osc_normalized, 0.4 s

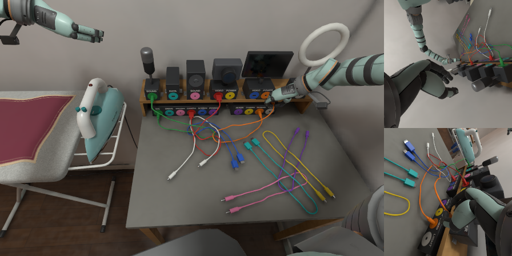R 484 -491 118, 23 -13 -96, 39 92 -2, 0, tips 15 30 91, 16 45 92, 6 37 54. L 637 46 381, 53 -66 -53, 78 63 0, 20, tips 13 -23 105, 18 -55 105, 4 -56 105. Base. Head -19 46. Camera 122 -28 606, 57 -22 -79, -32 -95 3

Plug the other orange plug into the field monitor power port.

[0.080, 0.018, -0.037, 0.001, -0.006, 0.017, 0.99, 0.000, 0.000, 0.000, 0.000, 0.000, 0.000, 0.000, -0.001, 0.007, 0.000, 0.000, 0.000, 0.000, 0.000, 0.000, 0.50, 0.000, 0.000, 0.000, 0.000, 0.000, 0.000, 0.000, 0.000, 0.000, 0.000, 0.000, 0.000, 0.000, 0.000]
